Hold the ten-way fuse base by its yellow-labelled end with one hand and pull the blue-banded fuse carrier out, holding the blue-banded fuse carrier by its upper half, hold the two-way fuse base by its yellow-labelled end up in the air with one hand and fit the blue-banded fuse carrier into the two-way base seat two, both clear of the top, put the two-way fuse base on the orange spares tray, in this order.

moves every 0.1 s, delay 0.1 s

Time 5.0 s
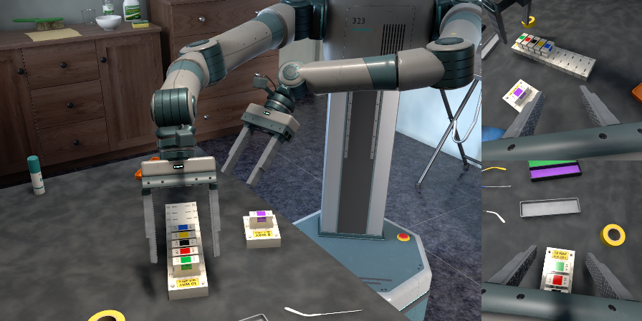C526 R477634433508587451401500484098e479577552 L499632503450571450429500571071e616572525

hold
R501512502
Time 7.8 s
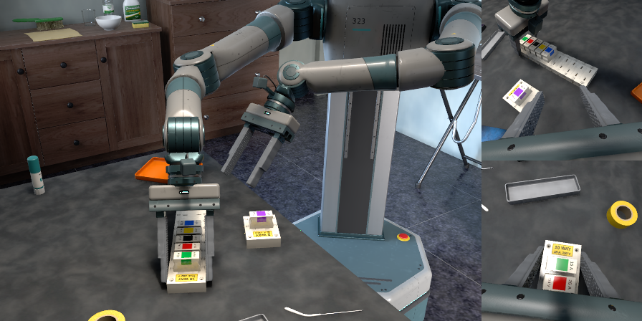C526 R476650439500587450400500501070e472585559 L499632503450571450429500571071e616572525

R496498537500524500500
R496498538500525500500
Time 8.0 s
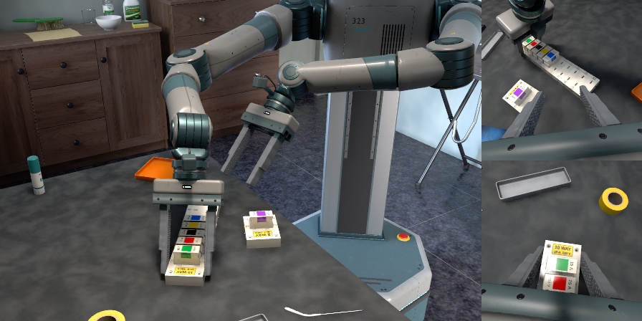C526 R475650445493586450401500514070e468585563 L499632503450571450429500571071e616572525

R496498540500526500500
R496498541500526500500
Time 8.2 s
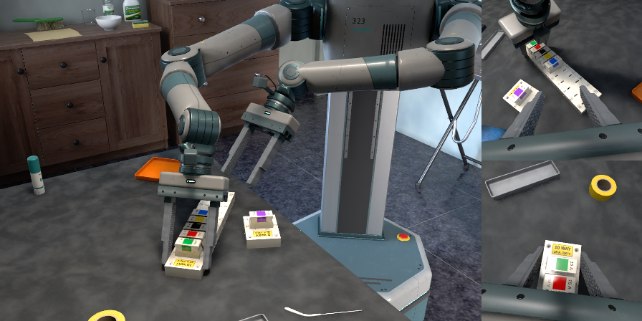C526 R474650451486586451404500527070e464584567 L499632503450571450429500571071e616572525

R497498543501526500500e487496515
R497498544501526500500
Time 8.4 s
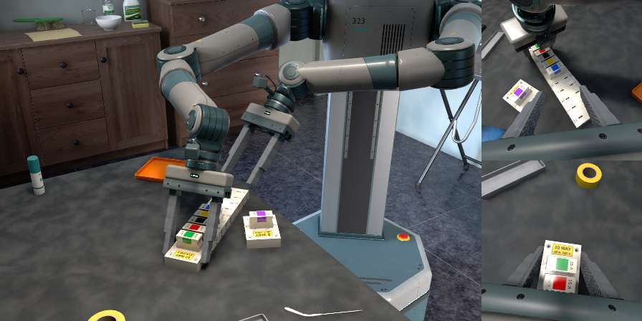C526 R474650457480586454408500540070e461584570 L499632503450571450429500571071e616572525

R498498544501525500500
R499498541501523499500
